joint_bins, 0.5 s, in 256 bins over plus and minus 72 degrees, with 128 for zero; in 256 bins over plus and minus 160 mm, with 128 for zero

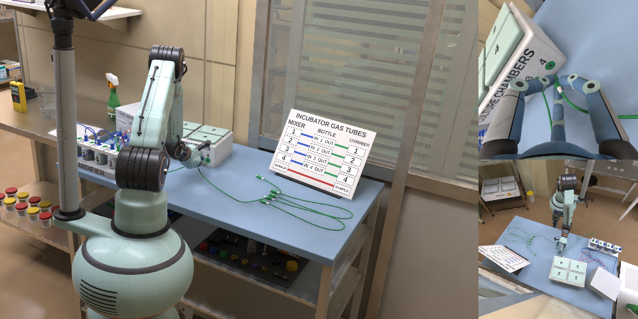R joints -20 44 120 29 -46 156, 585 128 51, 83 -5 -56, -55 -24 -80, 8, tips 0 -14 145, 9 5 145, -11 6 146. Torso joints 313. Base. Camera -1013 -704 897, 84 35 -42, 41 -91 5

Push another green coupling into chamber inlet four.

127 132 128 129 120 133 16 128 128 128 128 128 128 128 128 128 128 128 128 128
